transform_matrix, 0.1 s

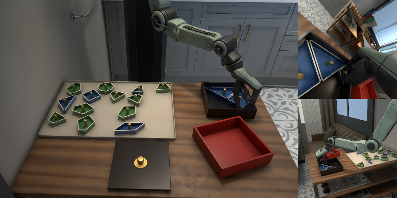R 506 501 46, 34 -7 -94, 17 98 -2, 4, tips 19 39 148, 21 71 150, 9 54 76, -13 52 68. Camera 1348 238 707, -78 -12 -62, -15 99 0
matrix: -0.925 0.174 0.336 0.506 0.158 0.985 -0.074 0.501 -0.344 -0.015 -0.939 0.046; gripper: 0.004; thumb: 0.019 0.039 0.148; index: 0.021 0.071 0.150; middle: 0.009 0.054 0.076; ring: -0.013 0.052 0.068

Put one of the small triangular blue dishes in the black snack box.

matrix: -0.926 0.174 0.336 0.506 0.158 0.985 -0.074 0.501 -0.344 -0.015 -0.939 0.052; gripper: 0.005; thumb: 0.019 0.038 0.148; index: 0.021 0.071 0.149; middle: 0.008 0.053 0.076
